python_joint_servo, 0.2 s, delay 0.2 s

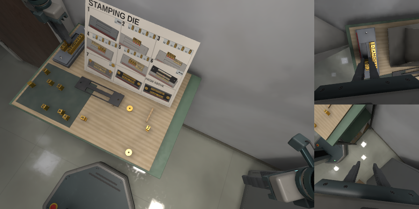R joints 99 74 -90 110 95 -97 -2, 511 -475 206, 0 1 -100, 61 -79 0, 50. L joints 97 47 -113 75 106 -70 27, 694 389 69, 0 -12 -99, 5 -99 12, 15. Torso joints 731. Base. Camera 381 -155 717, 35 7 -94, 46 -88 10
right.servo_j([1.732, 1.298, -1.572, 1.912, 1.665, -1.691, -0.042])
right.gripper.move(0.050)
left.servo_j([1.687, 0.822, -1.980, 1.312, 1.851, -1.221, 0.468])
left.gripper.move(0.015)
torso.move(0.731)
base.move(0.000, 0.000, 0.000)

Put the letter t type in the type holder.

left.servo_j([1.678, 0.822, -1.981, 1.308, 1.843, -1.213, 0.466])
left.gripper.move(0.000)
